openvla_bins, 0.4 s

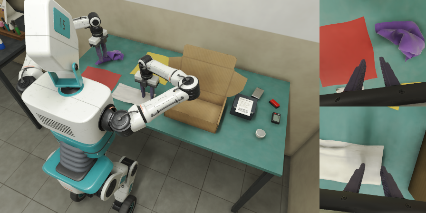R -70 -58 1312, 0 63 77, 92 31 -25, 43. L -361 -315 1422, 0 63 78, 39 -71 58, 39. Base. Camera 1018, 1 -63 -77

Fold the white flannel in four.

130 137 138 128 128 128 86 128 128 128 128 128 128 77 128 128 128
